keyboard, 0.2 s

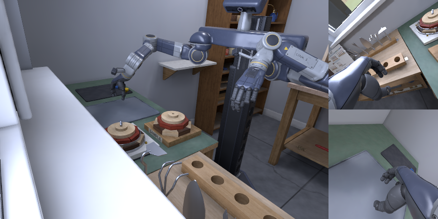R -233 432 1088, 0 100 0, -76 0 65, 56, tips 15 11 124, 24 82 125, 6 82 125, -10 40 66, -22 39 60. L 284 298 700, 0 100 0, 67 0 75, 30, tips 15 -24 124, 24 -69 125, 7 -70 125, -10 -40 66, -22 -39 59. Base. Camera 533, 2 42 91, 100 -4 0

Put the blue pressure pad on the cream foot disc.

R> a10 f5 w46 e7 x1
